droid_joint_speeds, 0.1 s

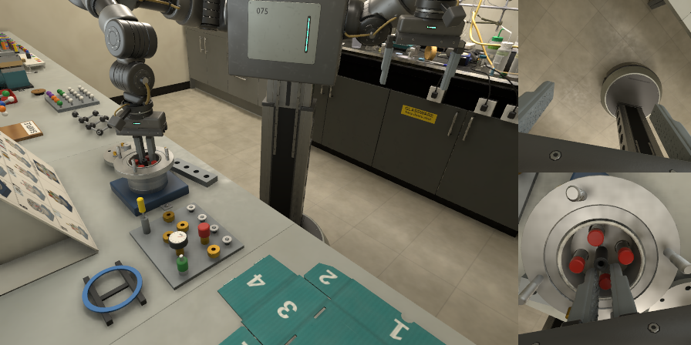R joints 107 30 -122 99 -64 11 -35, 539 -252 94, 0 0 -100, 23 -97 -1, 14. L joints -26 139 40 121 -67 37 157, 424 345 323, 0 0 -100, 0 -100 0, 110. Torso joints 752. Base. Camera 1168 205 517, -82 -21 -53, -26 96 3

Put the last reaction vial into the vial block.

[-0.02, -0.01, 0.00, -0.04, 0.00, 0.01, -0.02, 0.74, -0.01, 0.01, 0.00, -0.01, 0.00, 0.00, 0.00, 0.00, 0.000, 0.000, 0.000, 0.00]
